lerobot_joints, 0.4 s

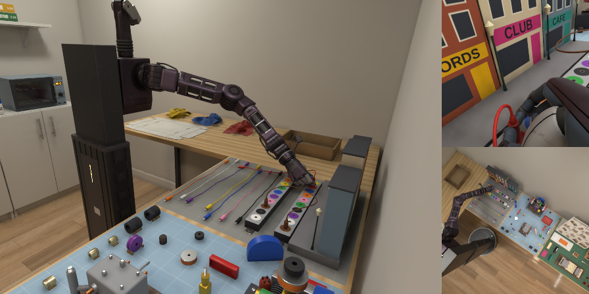R joints 75 46 138 54 -57 4 17, 248 -783 43, 41 -63 -66, -85 -52 -4, 1, tips 18 30 90, 15 49 92, 6 38 52, -9 36 47, -18 36 43. Torso joints 662. Base. Camera -647 -1026 490, 75 56 -35, 60 -80 3
{"j1.pos": 75.5, "j2.pos": 45.7, "j3.pos": 137.8, "j4.pos": 53.8, "j5.pos": -56.5, "j6.pos": 3.9, "j7.pos": 17.4, "grip.pos": 1, "thumb_x.pos": 18.4, "thumb_y.pos": 29.9, "thumb_z.pos": 89.9, "index_x.pos": 15.3, "index_y.pos": 48.7, "index_z.pos": 91.9, "middle_x.pos": 5.6, "middle_y.pos": 38.4, "middle_z.pos": 52.0, "ring_x.pos": -8.6, "ring_y.pos": 36.2, "ring_z.pos": 47.0, "little_x.pos": -18.4, "little_y.pos": 35.5, "little_z.pos": 42.6, "t1.pos": 662.4, "forward.pos": 0.0, "left.pos": 0.0, "turn_left.pos": 0.0}

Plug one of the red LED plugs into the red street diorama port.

{"j1.pos": 78.6, "j2.pos": 49.5, "j3.pos": 145.5, "j4.pos": 51.3, "j5.pos": -59.8, "j6.pos": 8.6, "j7.pos": 9.6, "grip.pos": 0, "thumb_x.pos": 15.5, "thumb_y.pos": 45.1, "thumb_z.pos": 81.6, "index_x.pos": 18.9, "index_y.pos": 32.2, "index_z.pos": 81.0, "middle_x.pos": 5.6, "middle_y.pos": 38.4, "middle_z.pos": 52.0, "ring_x.pos": -8.7, "ring_y.pos": 36.3, "ring_z.pos": 46.9, "little_x.pos": -18.1, "little_y.pos": 35.5, "little_z.pos": 42.5, "t1.pos": 661.9, "forward.pos": 0.0, "left.pos": 0.0, "turn_left.pos": 0.0}
